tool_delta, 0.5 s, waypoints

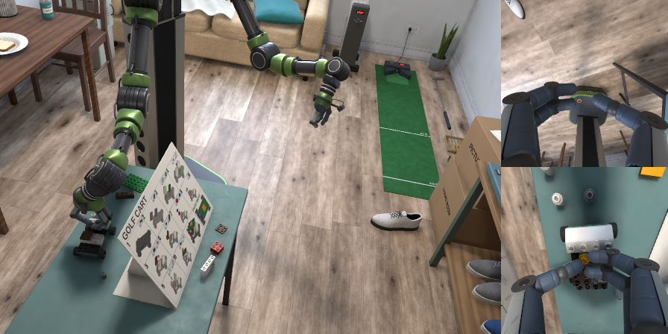R -390 1080 934, -2 100 0, 100 2 -7, 2, tips 0 -10 129, 12 13 131, -12 6 130. L 371 981 1452, 0 100 0, -58 0 -82, 20, tips 0 19 129, 12 -18 131, -12 -18 131. Base. Camera 1142, 7 64 76, 99 -10 0

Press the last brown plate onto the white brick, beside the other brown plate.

R500500475500500500510t500496500i500503500m500508501 L501500500500500501501t500500500i500500500m500500500 B501500500
